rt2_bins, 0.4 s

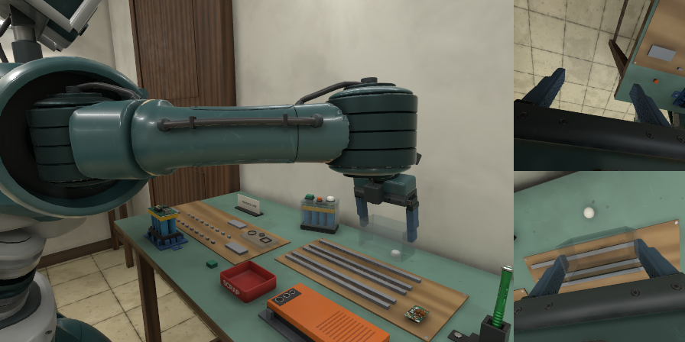R 578 -316 87, 21 -1 -98, -3 -100 1, 97. L 339 491 153, 0 1 -100, 1 -100 -1, 96. Base. Camera -14 -620 347, 61 76 -21, 78 -63 -3

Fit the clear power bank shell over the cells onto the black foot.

0 86 193 140 128 128 129 44 128 128 128 128 128 128 33 128 128 128
